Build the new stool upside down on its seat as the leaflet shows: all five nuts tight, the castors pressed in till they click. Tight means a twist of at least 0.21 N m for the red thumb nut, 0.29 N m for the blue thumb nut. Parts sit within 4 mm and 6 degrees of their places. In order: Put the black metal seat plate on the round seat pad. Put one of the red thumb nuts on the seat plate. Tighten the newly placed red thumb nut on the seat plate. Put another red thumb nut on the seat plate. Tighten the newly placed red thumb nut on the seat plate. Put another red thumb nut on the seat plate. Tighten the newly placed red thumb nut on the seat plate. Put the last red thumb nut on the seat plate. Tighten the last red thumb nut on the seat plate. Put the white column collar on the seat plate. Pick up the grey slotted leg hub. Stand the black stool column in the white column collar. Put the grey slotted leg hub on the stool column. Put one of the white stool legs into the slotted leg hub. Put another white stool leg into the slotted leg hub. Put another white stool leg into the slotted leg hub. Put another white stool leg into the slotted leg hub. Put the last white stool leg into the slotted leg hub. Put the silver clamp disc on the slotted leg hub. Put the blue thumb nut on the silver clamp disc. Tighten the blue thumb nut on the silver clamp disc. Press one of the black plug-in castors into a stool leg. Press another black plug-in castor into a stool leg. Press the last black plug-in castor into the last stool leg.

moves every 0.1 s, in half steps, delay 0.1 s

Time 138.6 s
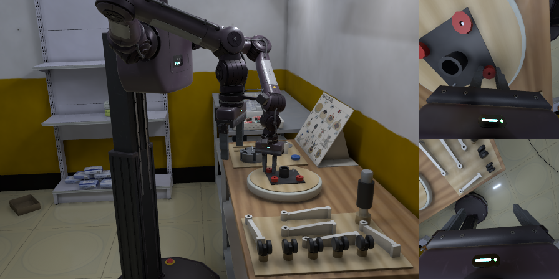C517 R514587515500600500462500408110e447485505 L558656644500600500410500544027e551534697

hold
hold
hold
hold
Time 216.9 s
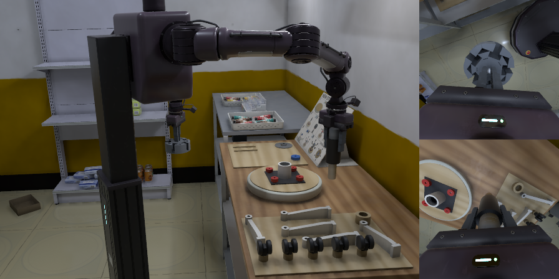C517 R603611586500600499555499417049e561517531 L458639706500600500467500406009e402519706

R432494599501490501500
R438498594501492499500
R444498585501492499500
R455498562501494501500
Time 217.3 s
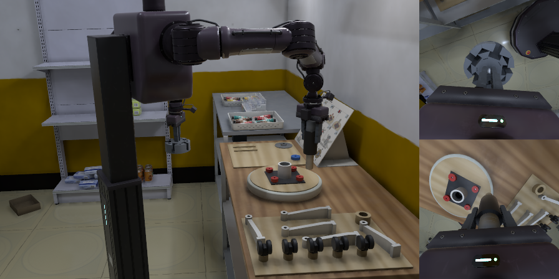C517 R589611609500600499561500421049e561516545 L458639706500600500467500406009e402519706

R470498541501496501500e494492545
R484498516
R494494503
hold
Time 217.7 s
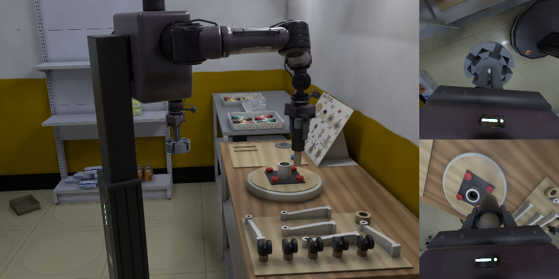C517 R582612619500600500564500423049e560515554 L458639706500600500467500406009e402519706

hold
hold
hold
hold
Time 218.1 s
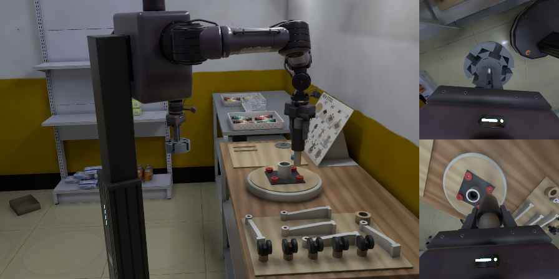C517 R582612619499600500564500423049e560515554 L458639706500600500467500406009e402519706

R500494497
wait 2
R499496496
hold
R492498506
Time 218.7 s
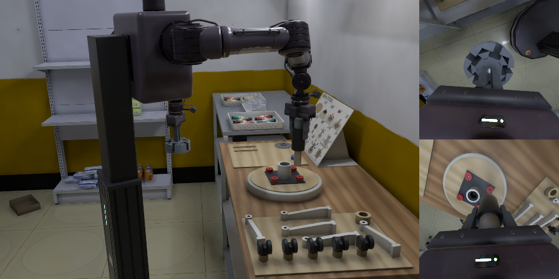C517 R582611620499600500564500423049e560515554 L458639706500600500467500406009e402519706

R479500521
R466504537499500499500
R459506544
R462508541
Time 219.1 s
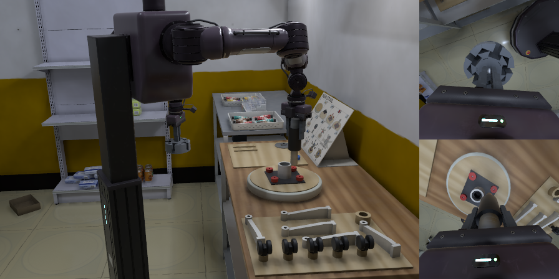C517 R578613624500600499564500423049e559517558 L458639706500600500467500406009e402519706

R472512528
R483514514
R493518504
R497514497
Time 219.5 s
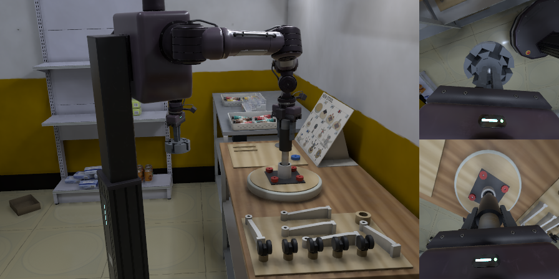C517 R572616632500600499564499423049e557520565 L458639706500600500467500406009e402519706

R497504497
hold
hold
hold
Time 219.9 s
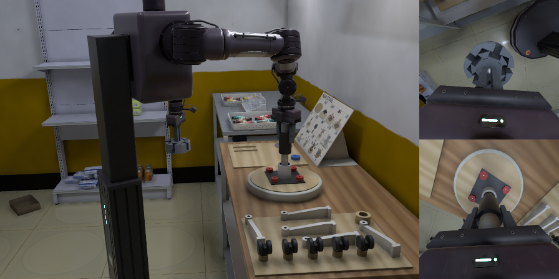C517 R572619632500600499564499423049e556521566 L458639706500600500467500406009e402519706

hold
hold
R500494494
R500494494
hold
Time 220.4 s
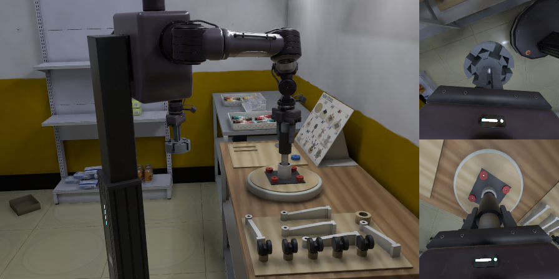C517 R572619632500600499564499423049e557521565 L458639706500600500467500406009e402519706

hold
R497498497
R497502497
R499504496
R499504496
R499504496
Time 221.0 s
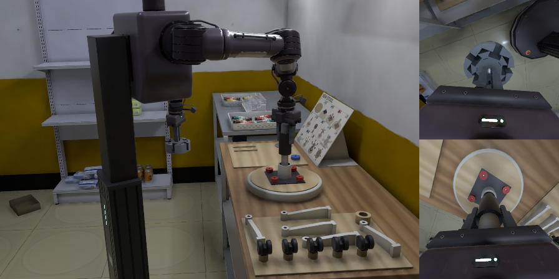C517 R572620632500600499564499423049e556522566 L458639706500600500467500406009e402519706

R499506496
R499506496
R499506496
R499506496
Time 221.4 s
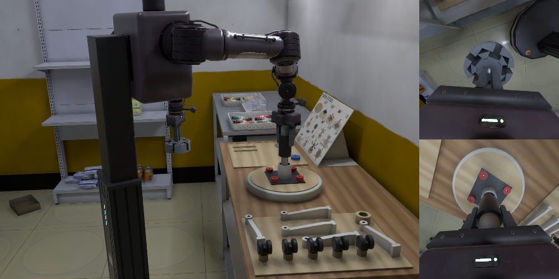C517 R572622632500600499564500423049e556523566 L458639706500600500467500406009e402519706

R499506496
R499506496
R499506496
R499506496
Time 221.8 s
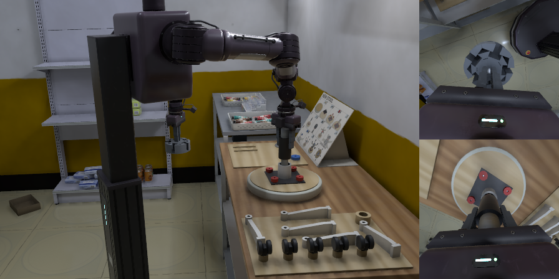C517 R572625632500600499564500423049e556525566 L458639706500600500467500406009e402519706

R499506496
R499506496
R499504496e496500513
R499504496e496500513
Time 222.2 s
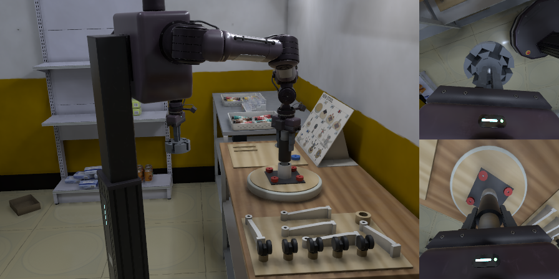C517 R572627632500600500564500423049e555526567 L458639706500600500467500406009e402519706

R499506496e494506511
R499504496e494506509
Re496502507
hold
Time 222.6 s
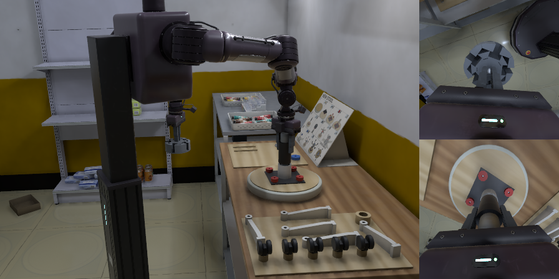C517 R572629632500600499564500423049e555526568 L458639706500600500467500406009e402519706

hold
R499500496500500500516
hold
hold
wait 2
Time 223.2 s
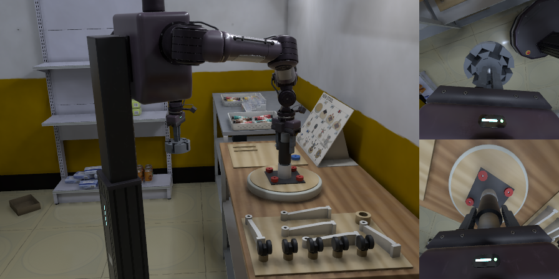C517 R572629632500600499564500423064e555527568 L458639706500600500467500406009e402519706

hold
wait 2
R500474497
R500448497
R500428497
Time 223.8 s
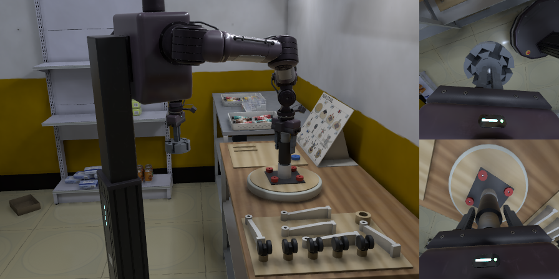C517 R572627632500600499564499423065e555526567 L458639706500600500467500406009e402519706

R496420493
R491414486e507440484
R484420473e508432472
R467446442e514454441
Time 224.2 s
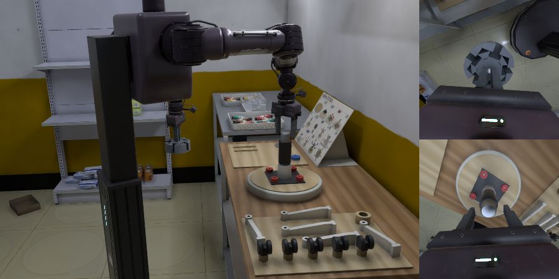C517 R571610631500600500564500423065e558515563 L458639706500600500467500406009e402519706

R449476412500500500500e515468419
R442504397e511478415
R440524396e507496419
R440538401e505520418
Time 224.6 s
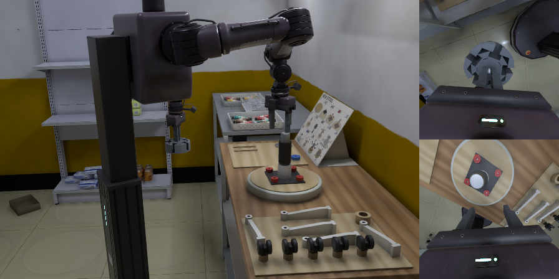C517 R562604615501600500564499423065e561506546 L458639706500600500467500406009e402519706

R443542404e501532419
R443546404500498500500e496530425
R445550405e491530432
R445554408e488530435
